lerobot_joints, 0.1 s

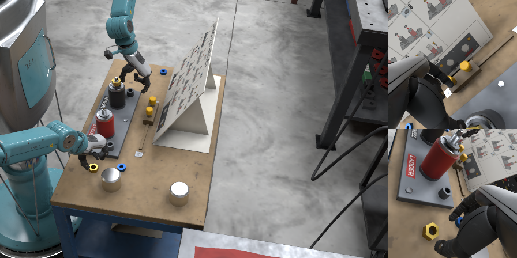R joints 103 72 -124 127 69 -30 8, 383 -226 50, 0 0 -100, 59 81 0, 25, tips 15 19 124, 15 75 125, 6 43 74. L joints 113 25 -116 114 76 -67 92, 430 76 115, -30 1 -95, -95 0 31, 41, tips 4 -9 123, 15 -87 125, 6 -43 74. Torso joints 328. Base. Camera 728 -1095 1123, -4 71 -71, 99 14 8
{"right_j1.pos": 102.6, "right_j2.pos": 71.8, "right_j3.pos": -124.1, "right_j4.pos": 127.2, "right_j5.pos": 68.6, "right_j6.pos": -30.0, "right_j7.pos": 7.8, "right_grip.pos": 26, "right_thumb_x.pos": 15.2, "right_thumb_y.pos": 18.6, "right_thumb_z.pos": 124.2, "right_index_x.pos": 15.5, "right_index_y.pos": 74.7, "right_index_z.pos": 125.2, "right_middle_x.pos": 6.2, "right_middle_y.pos": 43.3, "right_middle_z.pos": 74.3, "left_j1.pos": 113.2, "left_j2.pos": 24.8, "left_j3.pos": -115.8, "left_j4.pos": 114.1, "left_j5.pos": 76.3, "left_j6.pos": -67.1, "left_j7.pos": 92.3, "left_grip.pos": 43, "left_thumb_x.pos": 4.2, "left_thumb_y.pos": -8.9, "left_thumb_z.pos": 123.1, "left_index_x.pos": 15.3, "left_index_y.pos": -86.9, "left_index_z.pos": 125.1, "left_middle_x.pos": 6.3, "left_middle_y.pos": -43.1, "left_middle_z.pos": 74.3, "t1.pos": 327.6, "forward.pos": 0.0, "left.pos": 0.0, "turn_left.pos": 0.0}

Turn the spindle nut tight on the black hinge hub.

{"right_j1.pos": 102.6, "right_j2.pos": 71.9, "right_j3.pos": -124.1, "right_j4.pos": 127.5, "right_j5.pos": 68.2, "right_j6.pos": -30.1, "right_j7.pos": 8.1, "right_grip.pos": 27, "right_thumb_x.pos": 15.0, "right_thumb_y.pos": 18.5, "right_thumb_z.pos": 124.3, "right_index_x.pos": 15.5, "right_index_y.pos": 75.0, "right_index_z.pos": 125.2, "right_middle_x.pos": 6.2, "right_middle_y.pos": 43.3, "right_middle_z.pos": 74.5, "left_j1.pos": 113.1, "left_j2.pos": 23.0, "left_j3.pos": -114.9, "left_j4.pos": 117.1, "left_j5.pos": 75.4, "left_j6.pos": -68.4, "left_j7.pos": 97.4, "left_grip.pos": 43, "left_thumb_x.pos": 14.7, "left_thumb_y.pos": -8.7, "left_thumb_z.pos": 124.1, "left_index_x.pos": 15.4, "left_index_y.pos": -86.8, "left_index_z.pos": 125.0, "left_middle_x.pos": 6.3, "left_middle_y.pos": -43.2, "left_middle_z.pos": 74.4, "t1.pos": 327.6, "forward.pos": 0.1, "left.pos": -0.1, "turn_left.pos": 0.0}
